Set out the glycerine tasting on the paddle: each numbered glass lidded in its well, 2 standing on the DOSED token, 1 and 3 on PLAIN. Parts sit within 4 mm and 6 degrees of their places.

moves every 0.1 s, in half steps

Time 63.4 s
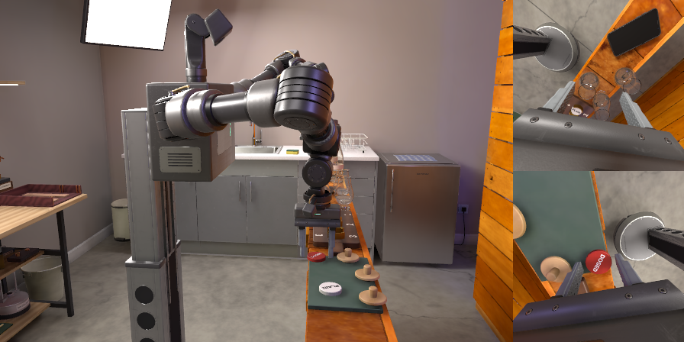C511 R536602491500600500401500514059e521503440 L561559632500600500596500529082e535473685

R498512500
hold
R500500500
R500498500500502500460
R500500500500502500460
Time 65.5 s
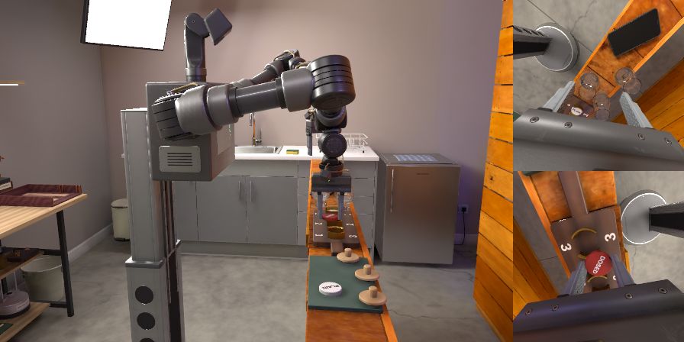C511 R554591538500600500401500515045e542495485 L561559631500600500596500529082e535473684

R535502594e513508592
R524512567
R514518540
R505514515
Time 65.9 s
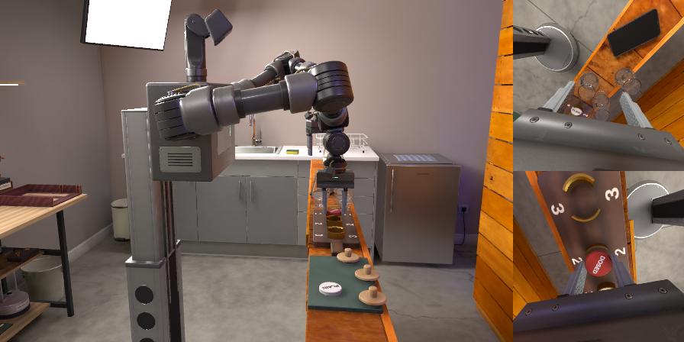C511 R559593552500600499401500514045e544498499 L561559632500600500596500529082e535473685

hold
R500500498
hold
hold
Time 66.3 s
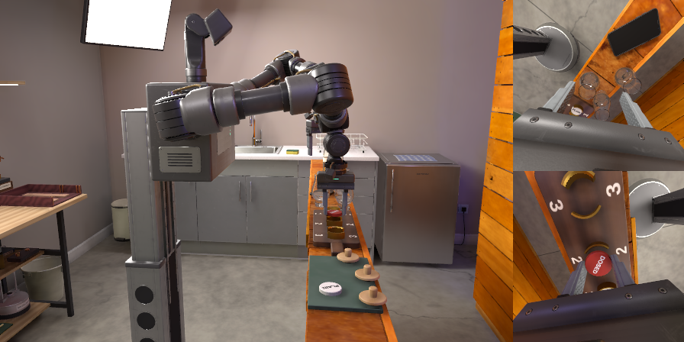C511 R559594553500600500401500514045e544498500 L561559631500600500596500529082e535473685

R500516500
R498530498
R498538498
R500534500
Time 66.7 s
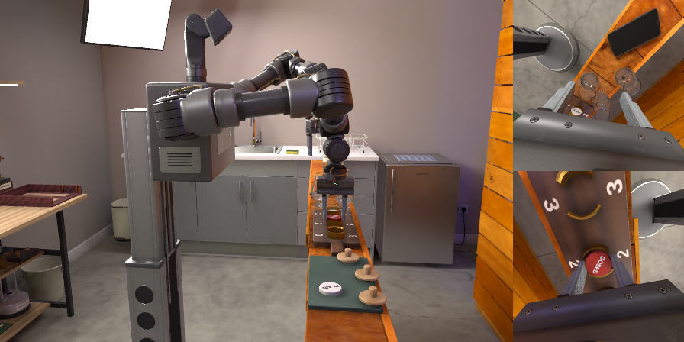C511 R559598553500600500401500514045e544502500 L561559632500600500596500529082e535473685

R500522500
R500510500500500500514
R500502500
hold
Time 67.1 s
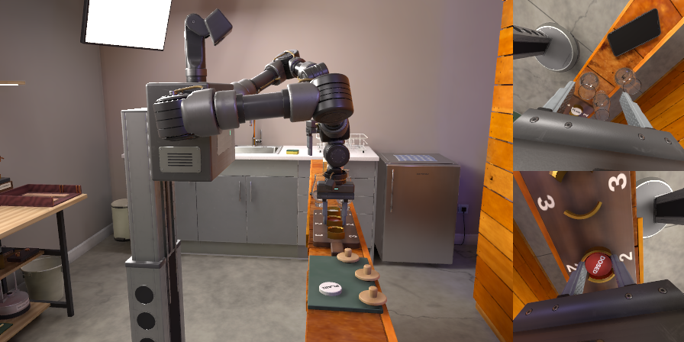C511 R559601553500600500401500514045e545504500 L561559632500600500596500529082e535473685

hold
hold
hold
hold
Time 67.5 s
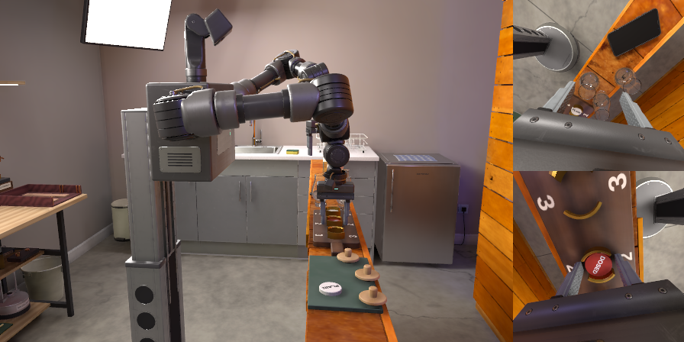C511 R559602553500600500401500514059e545504501 L561559632500600500596500529082e535473685

hold
R498496498
R500484498
R498466496
R494448473
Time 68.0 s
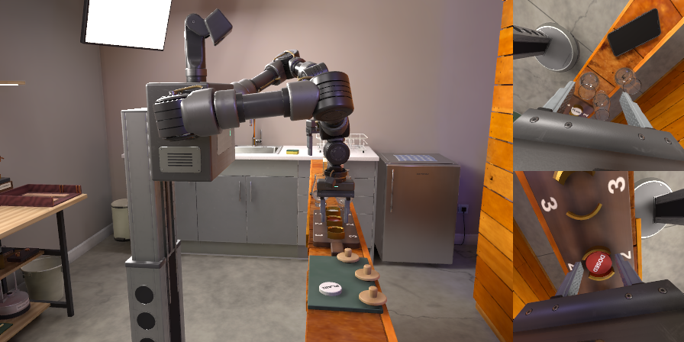C511 R559599552500600500401500514059e544502500 L561559632500600500596500529082e535473685

R487440445e488448439
R482456412e482454412
R476482389
R475500379
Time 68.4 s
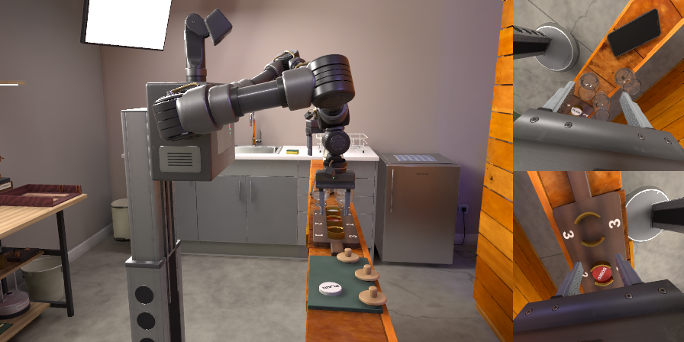C511 R556590537500600500401500514059e541494484 L561559632500600500596500529082e535473685

R477502379
R475502381
R475502383e454494395
R473502381
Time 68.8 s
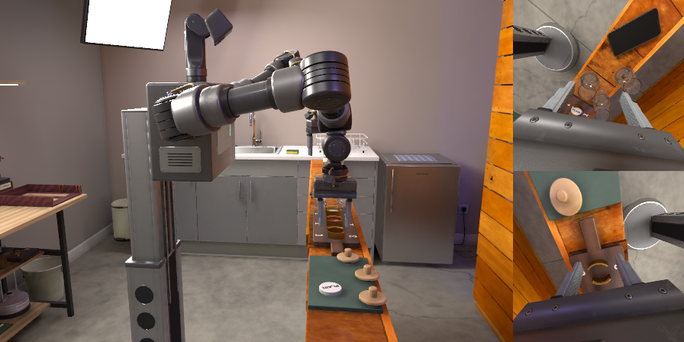C511 R551591513500600500401500514059e534494462 L561559632500600500596500529082e535473685

R473500381
R475502381
R475502381
R475502381e422500412
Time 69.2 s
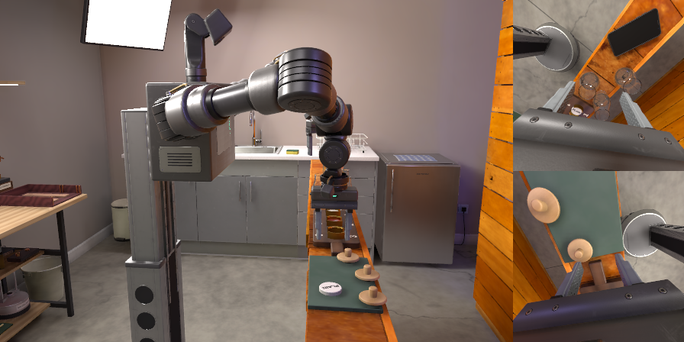C511 R546591489500600500401500514059e520495441 L561559631500600500596500529082e535473685

R475502381e419502420
R475502381e417506426
R475502383e416510434
R477504385e419512442
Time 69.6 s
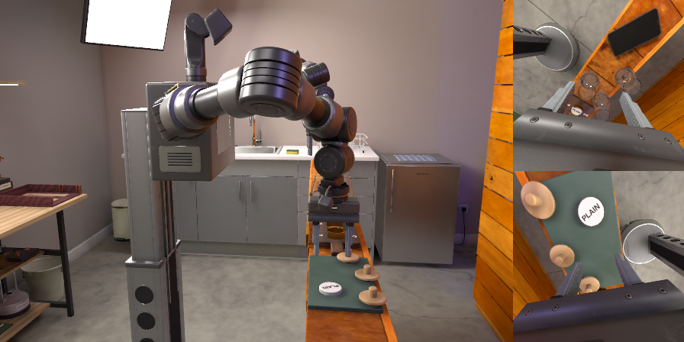C511 R541591466500600500401500514059e503496426 L561559632500600500596500529082e535473685

R478510393e424514451
R483516422
R490520453
R498514482
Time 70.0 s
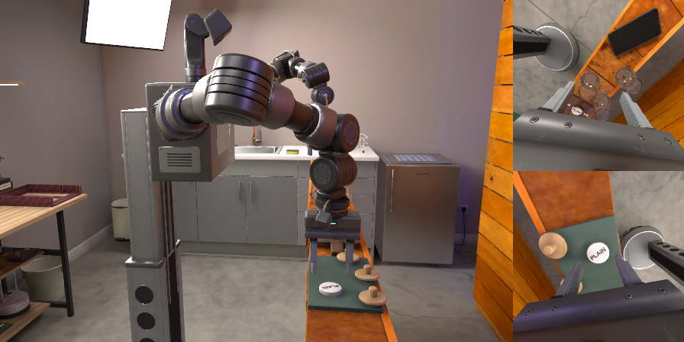C511 R537594449500600500401500514059e492499419 L561559631500600500596500529082e535473685

R500506496
hold
hold
hold
